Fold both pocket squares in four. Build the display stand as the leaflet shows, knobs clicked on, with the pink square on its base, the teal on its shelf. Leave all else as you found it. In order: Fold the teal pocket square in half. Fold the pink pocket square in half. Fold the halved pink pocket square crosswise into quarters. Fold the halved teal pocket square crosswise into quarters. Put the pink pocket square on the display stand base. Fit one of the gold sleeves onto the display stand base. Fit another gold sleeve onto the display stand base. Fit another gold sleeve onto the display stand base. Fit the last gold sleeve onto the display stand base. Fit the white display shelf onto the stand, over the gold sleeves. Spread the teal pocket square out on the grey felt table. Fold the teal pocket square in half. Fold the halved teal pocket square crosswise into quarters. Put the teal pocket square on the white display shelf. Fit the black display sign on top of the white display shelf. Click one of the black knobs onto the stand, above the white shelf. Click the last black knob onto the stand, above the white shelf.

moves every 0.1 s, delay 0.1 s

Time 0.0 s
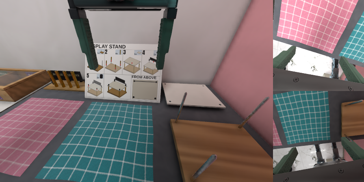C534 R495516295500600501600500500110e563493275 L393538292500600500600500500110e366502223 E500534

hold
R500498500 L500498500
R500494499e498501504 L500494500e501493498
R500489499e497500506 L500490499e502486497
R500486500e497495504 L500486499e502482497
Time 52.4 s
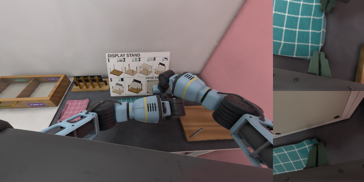C550 R539646353494600501600506501002e583575290 L541645324495593535600506500002e467590295 E508550

R485486499 L483487500500499501500
R478473500501499501500 L477473500501499501500
R473465499502499501500 L473466498502500502500
R471463499502500502500 L470464499502500503500
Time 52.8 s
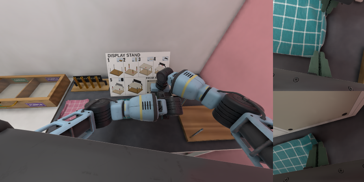C550 R533640352492600501600508501002e582573290 L534638323493593535600507501002e461589298 E508550

R470465499501500502500 L468465499502499503500e476486515
R465469499501499502500 L465468499502499503500e472477520
R460475499502499503500 L460475499502499504500e468468522
R456488498502500504500 L455488499502500505500e464466519
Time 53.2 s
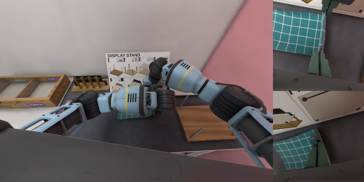C550 R519624352489599504599511502002e577567293 L520623323490591539599510502002e449583305 E508550

R454500499503500505500 L453501498502500506500e463467515
R454514499503500506500 L453513498501500506500e466473511
R457521499503501506500 L456520498501500506500e469486504
R459525499502501505500 L458525498502500505500e470500497
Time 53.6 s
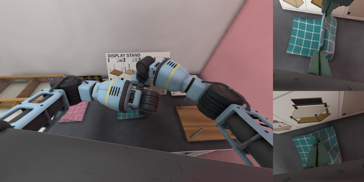C550 R500623352482598508598518503002e565567295 L501622323483589543598517502002e433569312 E508550

R460526499503500505500 L460527498502500505500
R462531498502500505500 L462531498501500505500
R467532499502501504500 L467531499501500504500
R475526499502501503500 L476526499501501503500
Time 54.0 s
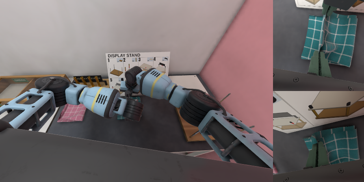C550 R482635351475596511597525503002e550573292 L483634322477586545597525503002e421571309 E508550

R483518499 L484518499501501502500
R492510499501500501500 L492509499501500501500e496501499
hold
R501501500500500501500
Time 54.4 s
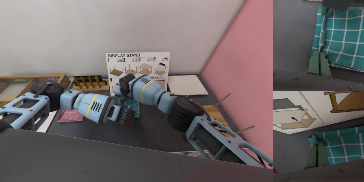C550 R474644351473595513596527503002e541576289 L475643322474585547596528503002e416574307 E508550

R500500501
hold
hold
R500500500500500500520 L500500500500500500519
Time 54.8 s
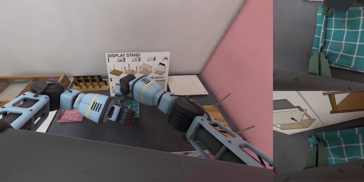C550 R474644351472595513596528503002e541576289 L475642322474585547596528503002e416574307 E508550

hold
hold
hold
hold
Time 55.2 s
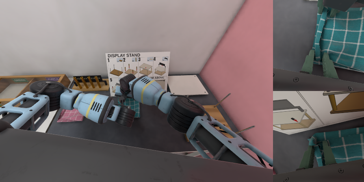C550 R474644351472595513596528503022e541576289 L475642322474585547596528503021e416574307 E508550

hold
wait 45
Re500494502
hold
Re500492503
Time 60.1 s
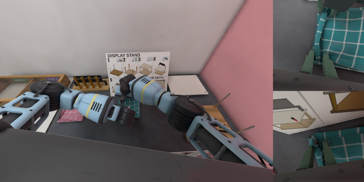C550 R474644351472595513596528503022e541575289 L475643322474585547596528503021e416574307 E508550

R497501499 L498500500500500501500
R494498500500500502500 L494498500500500503500
R490497499500500504500 L490497499500500504500
R489497500500500505500 L488496500500500504500
